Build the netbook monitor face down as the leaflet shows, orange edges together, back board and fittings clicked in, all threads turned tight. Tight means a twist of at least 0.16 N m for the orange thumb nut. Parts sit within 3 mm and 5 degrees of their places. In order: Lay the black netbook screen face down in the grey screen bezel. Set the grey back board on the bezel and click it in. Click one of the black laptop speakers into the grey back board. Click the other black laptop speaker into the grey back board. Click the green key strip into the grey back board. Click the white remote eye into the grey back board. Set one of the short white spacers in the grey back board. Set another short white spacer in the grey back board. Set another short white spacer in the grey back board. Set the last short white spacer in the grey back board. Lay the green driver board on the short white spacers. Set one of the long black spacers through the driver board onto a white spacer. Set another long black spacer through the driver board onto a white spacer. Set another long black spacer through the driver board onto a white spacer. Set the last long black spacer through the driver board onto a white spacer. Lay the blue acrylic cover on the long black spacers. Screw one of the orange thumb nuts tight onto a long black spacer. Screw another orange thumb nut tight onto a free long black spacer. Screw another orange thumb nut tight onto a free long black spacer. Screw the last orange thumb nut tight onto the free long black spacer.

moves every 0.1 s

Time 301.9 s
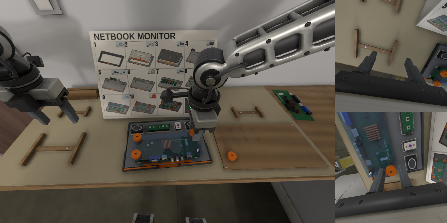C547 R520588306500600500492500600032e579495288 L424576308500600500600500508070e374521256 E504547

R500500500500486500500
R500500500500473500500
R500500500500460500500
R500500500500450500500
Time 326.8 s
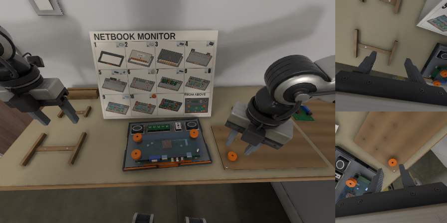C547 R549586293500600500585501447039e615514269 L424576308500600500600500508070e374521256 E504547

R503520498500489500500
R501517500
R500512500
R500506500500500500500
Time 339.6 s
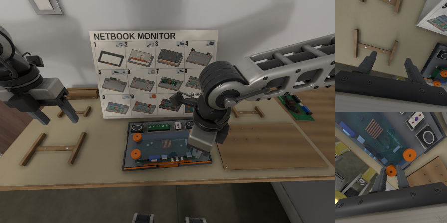C547 R521588292500600500547500588024e591515291 L424576308500600500600500508070e374521256 E504547

R500500500500535500500
R500500500500547500500
R500500500500553500500e498496500
R500500500500556500500
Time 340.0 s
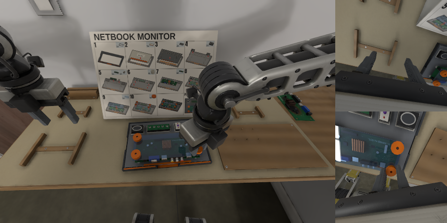C547 R521588292500600500590500543024e590513291 L424577308500600500600500508070e374521256 E504547

R500500500500556500500
R500500500500556500500e498495499
R500500500500556500500
R500500500500556500500
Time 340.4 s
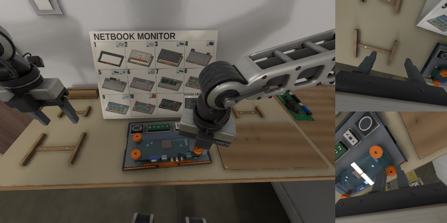C547 R521588292500600500592500461024e590511290 L424576308500600500600500508070e374521256 E504547

R500500500500556500500e497495500
R499500500500557500500
R499500500500557500500
R500500500500556500500e498494499
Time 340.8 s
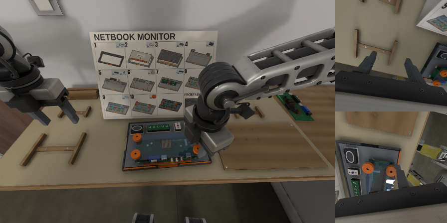C547 R521588292500600500533500406024e589510290 L424577308500600500600500508070e374521256 E504547

R500500500500556500500
R500500500500556500500
R500500501500556500500e497494499
R500500501500556500500
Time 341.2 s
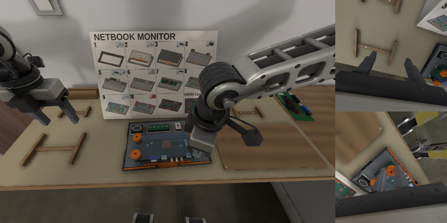C547 R521588292500600500452500412024e588507290 L424577308500600500600500508070e374521256 E504547

R500500501500556500500
R500500500500556500500e498492498
R500500500500557500500
R500500500500556500500
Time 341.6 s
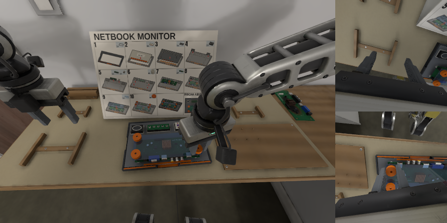C547 R521588292500600500403500477024e587504289 L424576308500600500600500508070e374521256 E504547

R500500500500556500500
R500500500500556500500
R500500500500556500500e495490498
R500500500500556500500
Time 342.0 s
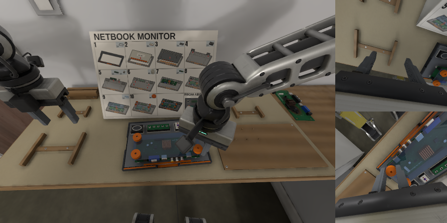C547 R521588292500600500417500556024e586501289 L424576308500600500600500508070e374521256 E504547

R500500500500551500500
R500500500500542500500
R500500500500528500500
R500500500500512500500
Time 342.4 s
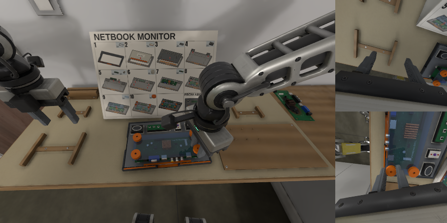C547 R521588292500600500465500594024e585499288 L424577308500600500600500508070e374521256 E504547

R500500500500503500500
hold
hold
R500500500500500500510
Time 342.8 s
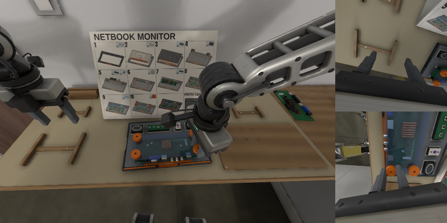C547 R521588292500600500468500595024e585499288 L424577308500600500600500508070e374521256 E504547

R500500500500500500508
hold
hold
R500500500500492500500
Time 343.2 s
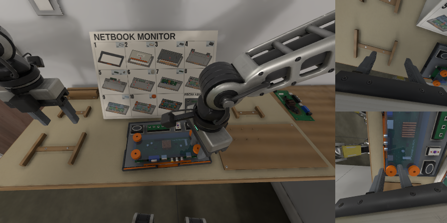C547 R521588292500600500467500594032e585499288 L424577308500600500600500508070e374521256 E504547

R500500500500480500500
R501500500500466500500
R501500500500453500500e502505501
R500500500500446500500
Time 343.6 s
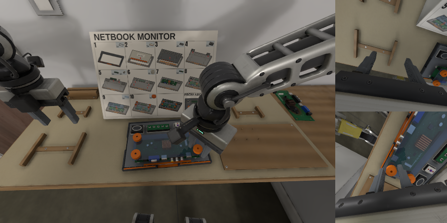C547 R521588292500600500421500562032e586501288 L424577308500600500600500508070e374521256 E504547

R499500500500444500500
R500500500500444500500
R500500500500444500500e503505501
R500500500501444500500
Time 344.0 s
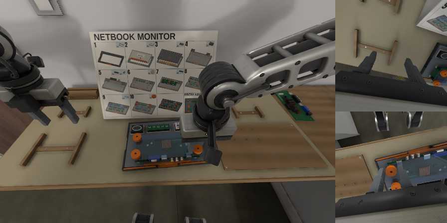C547 R521588292500600500401500483032e587504289 L424577308500600500600500508070e374521256 E504547

R500500500501444500500
R500500500500444500500
R500500500500444500500e502505501
R500500500500444500500
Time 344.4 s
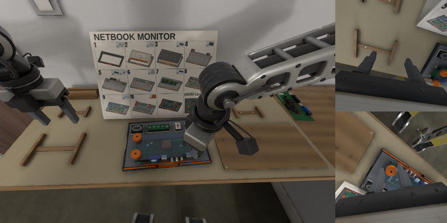C547 R521588292500600500447500415032e588507290 L424577308500600500600500508070e374521256 E504547

R500500500500444500500
R500500500500444500500
R500500500500444500500e501503500
R500500500500444500500
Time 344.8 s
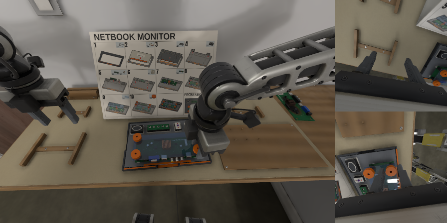C547 R521588292500600500527500404032e589509290 L424577308500600500600500508070e374521256 E504547

R500500500500444500500
R500500500500444500500
R500500500500444500500e500501500
R500500500500444499500
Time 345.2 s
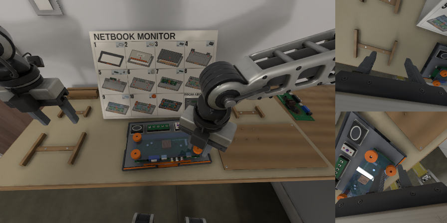C547 R521588292500600500589500455032e590511290 L424576308500600500600500508070e374521256 E504547

R500500500500444499500
R500500500500444500500
R500500501500444500500e503502500
R500500500500444500500
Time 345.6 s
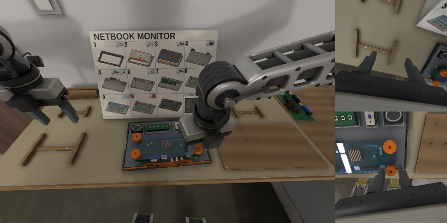C547 R521588292500600500593500536032e590513290 L424576308500600500600500508070e374521256 E504547

R500500500500444500500
R500500500500449500500
R500500500500459500500e501500500
R500500500500473500468
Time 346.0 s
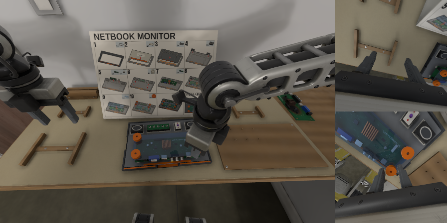C547 R521588292500600500550500587032e591514291 L424576308500600500600500508070e374521256 E504547

R500500500500487500500
hold
hold
R500500500500508500500
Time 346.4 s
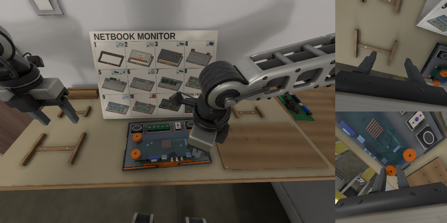C547 R521588292500600500545500589024e591514291 L424576308500600500600500508070e374521256 E504547

R500500500500521500500
R500500500500534500500
R500500500500546500500
R500500500500554500500e498495500
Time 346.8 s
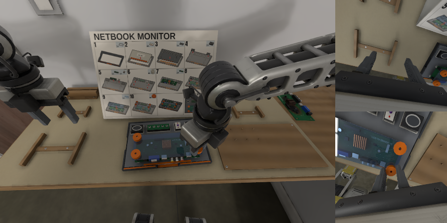C547 R521588292500600500586500552024e591514291 L424576308500600500600500508070e374521256 E504547

R500500500500556500500
R500500500500556500500
R500500500500556500500e498495499
R500500500500556500500
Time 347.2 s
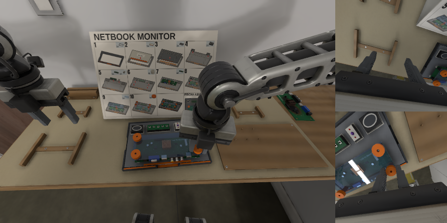C547 R521588292500600500596500471024e590512290 L424576308500600500600500508070e374521256 E504547

R500500500500556500500
R500500500500556500500e498495500
R500500500500556500500
R500500500500556500500
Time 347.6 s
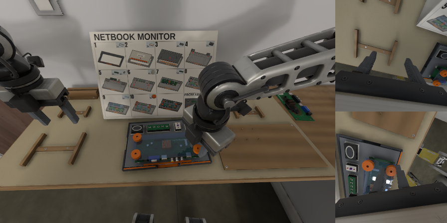C547 R521588292500600500543500410024e589510290 L424577308500600500600500508070e374521256 E504547

R500500500500557500500e498494499
R500500500500557500500
R500500500500556500500
R500500500500556500500e498494499
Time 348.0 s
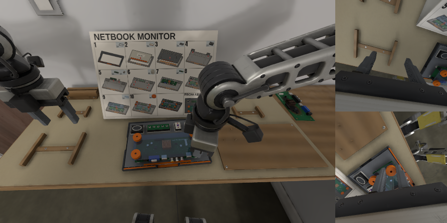C547 R521588292500600500462500408024e589508290 L424576308500600500600500508070e374521256 E504547

R500500500500556500500
R500500500500556500500
R500500500500556500500e498494499
R500500500500556500500
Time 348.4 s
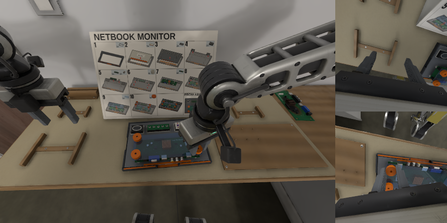C547 R521588292500600500406500466024e588506290 L424576308500600500600500508070e374521256 E504547

R500500500500556500500
R500500500500556500500e496491498
R500500500500556500500
R500500500500556500500
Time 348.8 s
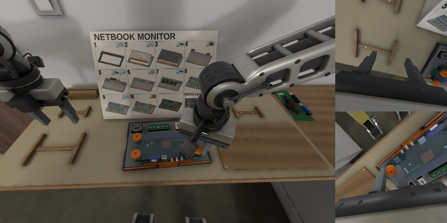C547 R521588292500600500412500547024e586502289 L424577308500600500600500508070e374521256 E504547

R500500500500557500500
R500500500500551500500
R500500500500541500500e495491498
R500500500500528500500
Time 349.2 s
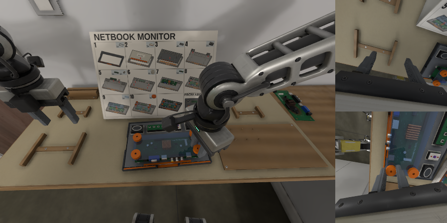C547 R521588292500600500462500592024e585500288 L424577308500600500600500508070e374521256 E504547

R500500500500513500500
hold
hold
R500499500500500500510
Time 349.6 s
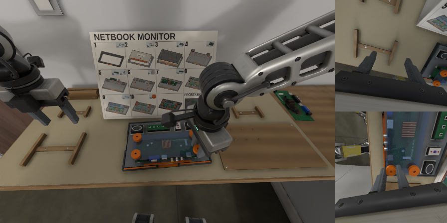C547 R521588292500600500468500595027e585499288 L424577308500600500600500508070e374521256 E504547

R500499500500500500508
R500500500500497500500
R500500500500486500500
R500500500500473500500
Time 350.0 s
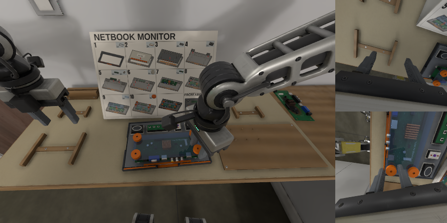C547 R521588292500600500455500589032e585499288 L424577308500600500600500508070e374521256 E504547

R500500500500459500500
R500500500500449500500
R500500500501445500500
R500500500501444500500e502505501
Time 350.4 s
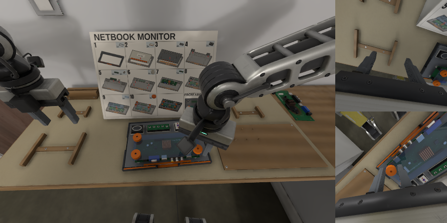C547 R521588292500600500406500535032e587503289 L424577308500600500600500508070e374521256 E504547

R500500500500444500500
R500500500500444500500
R500501500500444500500
R500501500500444500500e501505501
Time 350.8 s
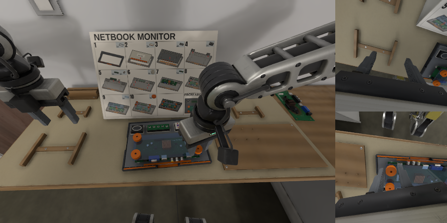C547 R521588292500600500412500453032e588506289 L424577308500600500600500508070e374521256 E504547

R500500500500444500500
R500499500500444500500
R500500500500444500500
R500500500500444500500e501504501
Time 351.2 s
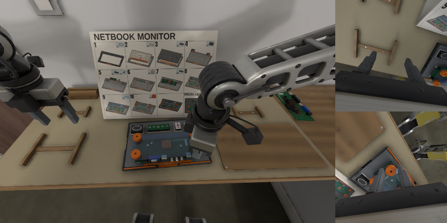C547 R521588292500600500475500403032e589508290 L424576308500600500600500508070e374521256 E504547

R500500500500444500500
R500500500500444500500
R500500500500444500500e503503500
R500500500500444500500
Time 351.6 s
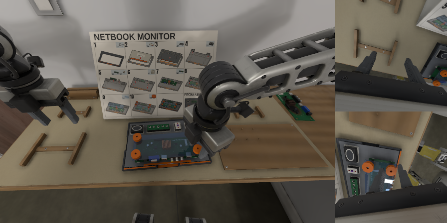C547 R521588292500600500555500417032e590510290 L424576308500600500600500508070e374521256 E504547

R500500500500444500500
R500500500500444500500
R500500500500444500500e502502500
R500500500500444500500
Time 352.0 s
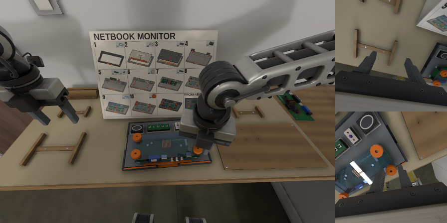C547 R521588292500600500599500485032e590512290 L424576308500600500600500508070e374521256 E504547

R500500500500444500500
R500500500500444500500e500504501
R500500500500444500500
R500500500500445500500
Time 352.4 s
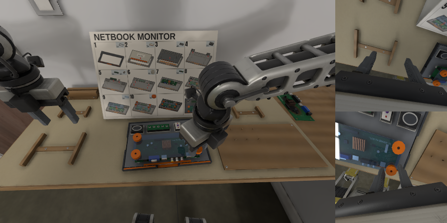C547 R521588292500600500578500563032e591514291 L424576308500600500600500508070e374521256 E504547

R500501500500454500500e500501500
R500501500500465500468
R500500500500480500500
hold
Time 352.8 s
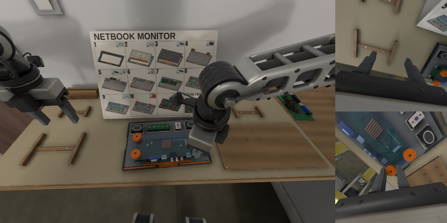C547 R521588292500600500544500590024e591514291 L424576308500600500600500508070e374521256 E504547

hold
R500499500500502500500
R500499500500513500500
R500499500500527500500
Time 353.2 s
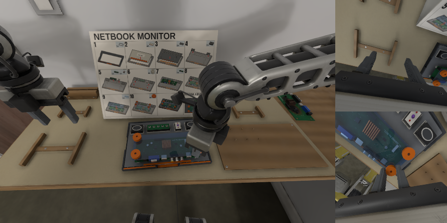C547 R521588292500600500556500583024e591514291 L424576308500600500600500508070e374521256 E504547

R500499500500541500500
R500499500500551500500e498496500
R500499500500555500500
R500499500500556500500e498494499
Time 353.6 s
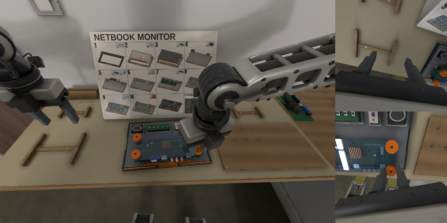C547 R521588292500600500597500523024e591514291 L424577308500600500600500508070e374521256 E504547

R500499500500556500500
R500499500500557500500
R500499500500557500500e500494499
R500499500500556500500
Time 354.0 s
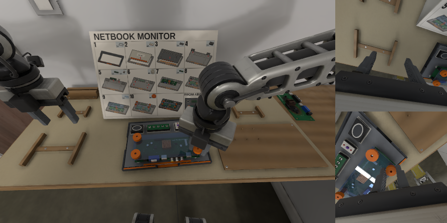C547 R521588292500600500582500443024e590511290 L424576308500600500600500508070e374521256 E504547

R500499500500556500500
R500499500500556500500e499494499
R500499500500556500500
R500499500500556500500
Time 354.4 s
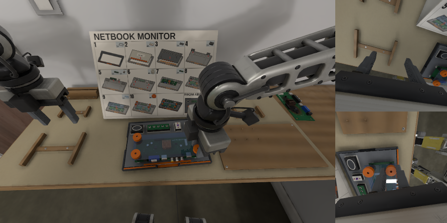C547 R521588292500600500513500401024e589509290 L424576308500600500600500508070e374521256 E504547

R500499500500556500500e498494499
R500499500500556500500
R500499500500556500500
R500499500500556500500e498493499
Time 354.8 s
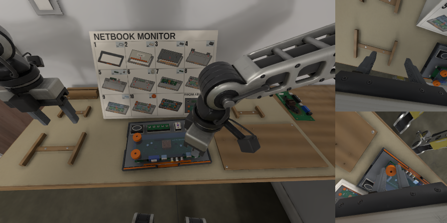C547 R521588292500600500435500424024e588508290 L424576308500600500600500508070e374521256 E504547

R500499500500557500500
R500499500500557500500
R500499500500556500500e498492498
R500499500500556500500
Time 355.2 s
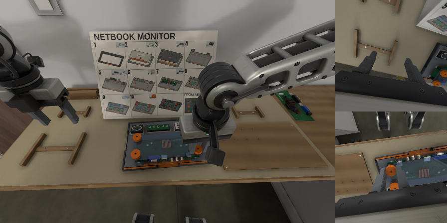C547 R521588292500600500400500497024e587505289 L424577308500600500600500508070e374521256 E504547

R500499500500556500500
R500499500500556500500
R500499500500556500500e496491498
R500499500500555500500
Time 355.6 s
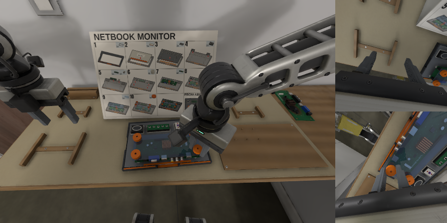C547 R521588292500600500431500572024e586502289 L424576308500600500600500508070e374521256 E504547

R500499500500546500500
R500499500500535500500
R500499500500520500500
hold
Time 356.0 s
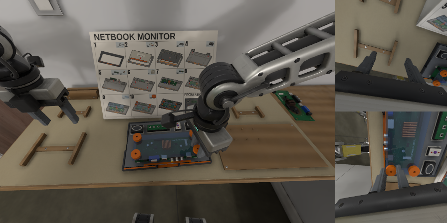C547 R521588292500600500467500595024e585500288 L424577308500600500600500508070e374521256 E504547

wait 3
R500498500
hold
hold
R500498500500500500510
R500498499500500500508
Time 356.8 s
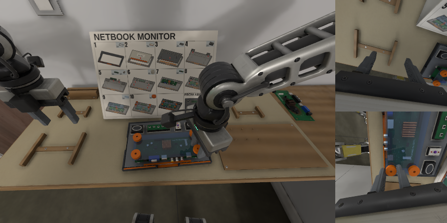C547 R521588292500600500467500594034e585500288 L424577308500600500600500508070e374521256 E504547

hold
hold
R500500500500494500500
R500500500500482500500
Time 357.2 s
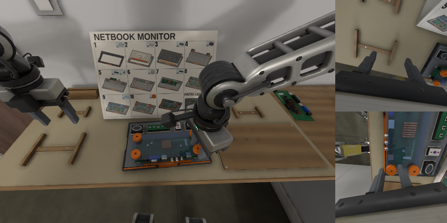C547 R521588292500600500464500593032e585500288 L424577308500600500600500508070e374521256 E504547

R500500500500468500500e501502500
R500500500500457500500
R500500500500450500500
R500500500500448500500
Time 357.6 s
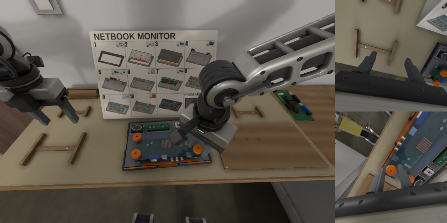C547 R521587292500600500418500557032e586502289 L424576308500600500600500508070e374521256 E504547

R500500500500448500500e503504501
R500500500500448500500
R500501500500448500500
R500501500500448500500
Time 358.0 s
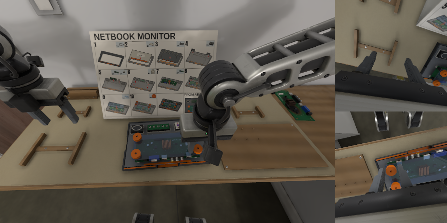C547 R521588292500600500401500484032e588505289 L424576308500600500600500508070e374521256 E504547

R500500500500448500500
R500500500500448500500e502504501
R500500500500448500500
R500500500500448500500
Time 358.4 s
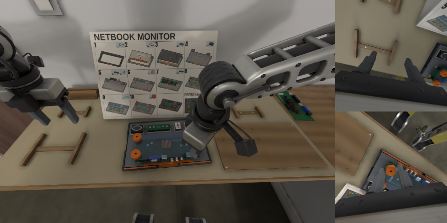C547 R521588292500600500441500419032e588507290 L424577308500600500600500508070e374521256 E504547

R500500500500448500500e502504500
R500500500500448500500
R500500500500448500500
R500500500500448500500
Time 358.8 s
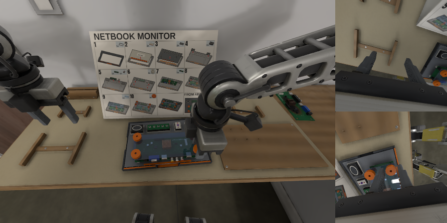C547 R521588292500600500515500401032e589510290 L424576308500600500600500508070e374521256 E504547

R500500500500448500500e500503501
R500500500500448500500
R500500500500448500500
R500500500500448500500
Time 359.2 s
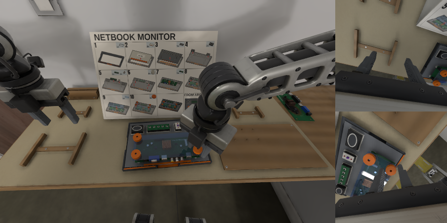C547 R521588292500600500580500440032e590512290 L424577308500600500600500508070e374521256 E504547

R500500500500448500500e500502500
R500500500500448500500
R500500500500453500500
R500500500500462499500
